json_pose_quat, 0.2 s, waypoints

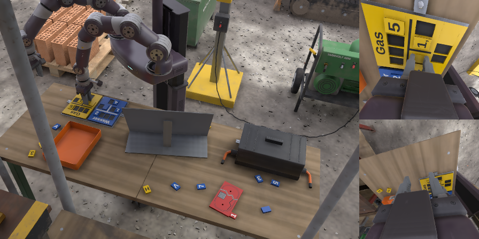R 539 -211 194, 0 0 -100, -85 -53 1, 50. L 341 -92 29, 0 1 -100, -81 -58 0, 24. Base. Camera 832 1311 1270, -46 -56 -69, -80 60 5
{"right": {"position": [0.539, -0.211, 0.194], "rotation": [0.002, 0.875, -0.485, -0.002], "gripper": 0.050}, "left": {"position": [0.341, -0.092, 0.029], "rotation": [0.002, -0.889, 0.458, 0.003], "gripper": 0.024}, "base": [0.000, 0.000, 0.000]}

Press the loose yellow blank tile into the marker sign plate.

{"right": {"position": [0.540, -0.211, 0.194], "rotation": [0.003, 0.875, -0.485, -0.002]}, "left": {"position": [0.341, -0.091, 0.022], "rotation": [0.002, -0.889, 0.458, 0.005]}}
